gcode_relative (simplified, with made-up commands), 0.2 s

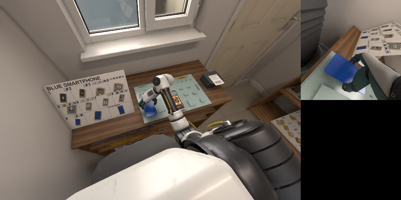R 404 -169 57, 0 1 -100, 9 100 1, 72, tips 15 4 125, 24 91 125, 6 91 125, -10 43 56, -22 41 51. Base. Camera 65 -30 708, 49 -21 -85, -39 -92 1

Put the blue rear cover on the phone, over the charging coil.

G91 G1 X-3.2 Y-36.8 Z3.7 A0.0 B0.0 C0.0 S57.5
